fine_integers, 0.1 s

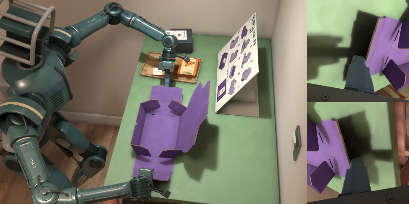R 520 -265 39, 2 62 -78, -1 -78 -62, 0. L 519 259 39, 1 -61 -79, 1 -79 61, 0. Base. Camera 713 -1127 1391, -13 68 -72, 99 15 -3
51990,-26509,3938,-24681,160,-197,0,51899,25873,3892,24895,92,61,0,0,0,0

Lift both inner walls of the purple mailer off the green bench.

51959,-25016,5759,-24898,156,-211,0,51905,24287,5701,25118,-6,1,23,-9,1,0
